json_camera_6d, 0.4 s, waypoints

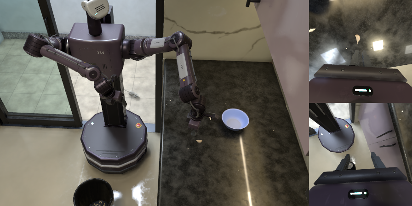R -195 3 1645, 29 42 86, 93 11 -36, 66. L 201 147 1515, 0 68 73, -36 68 -63, 12. Camera 2140, 0 -68 -73
{"right": {"position": [-0.195, 0.003, 1.645], "rotation": [0.250, -0.900, 0.358, 0.925, 0.113, -0.362], "gripper": 0.066}, "left": {"position": [0.201, 0.147, 1.515], "rotation": [0.932, 0.263, -0.251, -0.363, 0.682, -0.634], "gripper": 0.012}}

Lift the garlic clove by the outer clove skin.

{"right": {"position": [-0.126, -0.021, 1.688], "rotation": [0.359, -0.922, -0.146, 0.729, 0.375, -0.574], "gripper": 0.016}, "left": {"position": [0.204, 0.168, 1.553], "rotation": [0.930, 0.264, -0.256, -0.368, 0.681, -0.633], "gripper": 0.012}}
